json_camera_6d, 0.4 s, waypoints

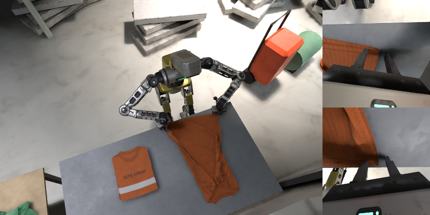R 22 162 1725, 4 45 89, -84 49 -21, 50. L 466 56 1761, 4 45 89, 99 -10 1, 49. Base. Camera 2430, -4 -45 -89
{"right": {"position": [0.022, 0.162, 1.725], "rotation": [0.535, 0.745, -0.399, -0.844, 0.492, -0.213], "gripper": 0.050}, "left": {"position": [0.466, 0.056, 1.761], "rotation": [-0.097, -0.886, 0.454, 0.994, -0.104, 0.008], "gripper": 0.049}, "base": [0.000, 0.000, 0.000]}

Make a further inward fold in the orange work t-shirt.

{"right": {"position": [0.022, 0.164, 1.729], "rotation": [0.535, 0.745, -0.399, -0.844, 0.493, -0.213], "gripper": 0.050}, "left": {"position": [0.466, 0.058, 1.764], "rotation": [-0.097, -0.886, 0.454, 0.994, -0.104, 0.008], "gripper": 0.049}, "base": [0.000, 0.000, 0.000]}
